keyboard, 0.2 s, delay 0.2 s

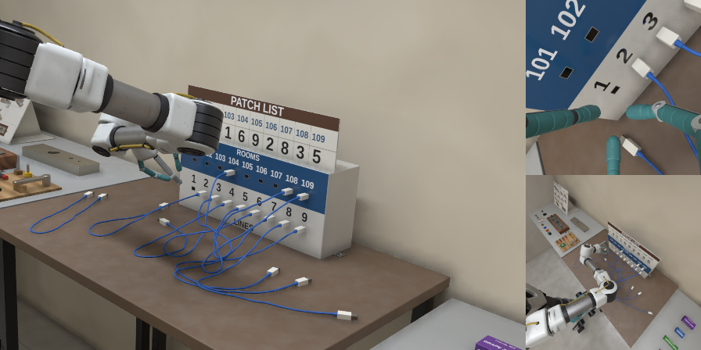R -206 533 1796, 40 67 63, -35 75 -57, 32, tips 0 -22 199, 19 11 200, -19 11 200. Base. Camera 646, 2 28 96, 100 -7 0

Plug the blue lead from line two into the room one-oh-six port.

> a7 f21 w7 k1 q2 j1
